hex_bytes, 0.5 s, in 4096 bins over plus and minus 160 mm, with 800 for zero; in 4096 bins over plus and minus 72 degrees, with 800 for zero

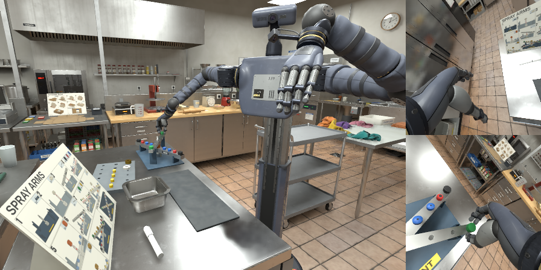R -270 364 1436, 1 100 0, -77 1 64, 30, tips 15 25 124, 24 69 126, 6 69 125, -10 40 63, -22 40 56. L 206 64 517, 0 100 0, 60 0 80, 96, tips 15 12 123, 21 -106 124, 4 -106 125, -13 -107 122, -28 -104 102. Base. Camera 1392, 0 26 97, 100 -1 0

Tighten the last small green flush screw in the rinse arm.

8117FC8017FC7FA1ADB0F80080080080080080080080080080180180E8087FF81A800800800800800800000800800800800800800800800800800800800800800800800800800
